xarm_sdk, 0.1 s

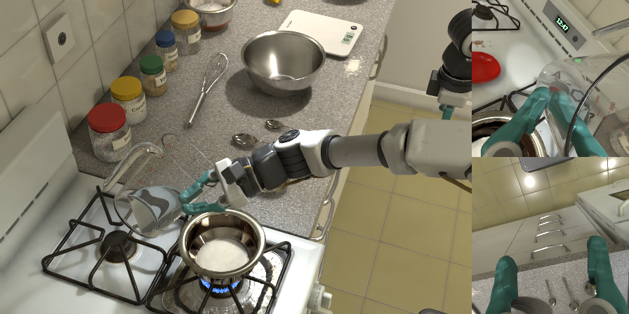R 339 -33 206, 0 0 -100, 0 100 0, 72. L 702 325 214, 77 54 -34, 63 -73 26, 2. Camera 405 854 939, 26 -65 -72, -93 -36 -1
right.set_servo_cartesian([339.1, -33.5, 206.2, -179.8, -0.1, 179.9])
right.set_gripper_position(850)
left.set_servo_cartesian([701.9, 324.8, 214.2, 142.8, -64.6, 75.2])
left.set_gripper_position(27)

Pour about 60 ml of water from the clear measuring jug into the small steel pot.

right.set_servo_cartesian([338.9, -33.5, 206.2, -179.9, 0.0, 179.9])
left.set_servo_cartesian([694.6, 355.6, 204.3, 130.4, -70.7, 86.2])
left.set_gripper_position(0)
